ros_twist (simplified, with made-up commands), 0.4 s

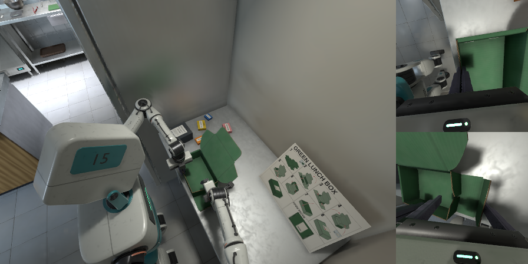R 410 -4 66, 0 38 -92, 0 -92 -38, 125. L 336 184 52, 1 0 -100, 100 1 1, 2. Base. Camera 252 -331 1066, 22 58 -78, 91 -41 -4

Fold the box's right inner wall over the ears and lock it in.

right_twist: {linear: {x: -0.001, y: 0.001, z: -0.002}, angular: {x: 0.00, y: 0.00, z: 0.00}}
right_gripper: {position: 0.125}
left_twist: {linear: {x: 0.000, y: 0.000, z: 0.000}, angular: {x: 0.00, y: 0.00, z: 0.00}}
left_gripper: {position: 0.000}
cmd_vel: {linear: {x: 0.000, y: 0.000}, angular: {z: 0.000}}
